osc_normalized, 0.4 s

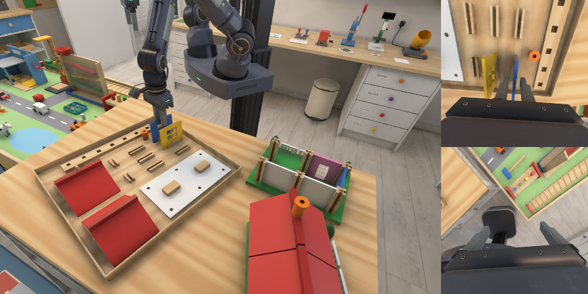R 374 -243 1049, 0 0 -100, 0 -100 0, 110. L 435 278 844, 0 1 -100, 32 -95 -1, 24. Base. Camera 620 1011 1345, -40 -65 -65, -87 49 4

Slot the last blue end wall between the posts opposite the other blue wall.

[0.000, 0.000, 0.000, 0.000, 0.000, 0.000, -1.00, 0.001, -0.002, -0.008, 0.000, 0.002, 0.014, 1.00, 0.000, 0.000, 0.000]
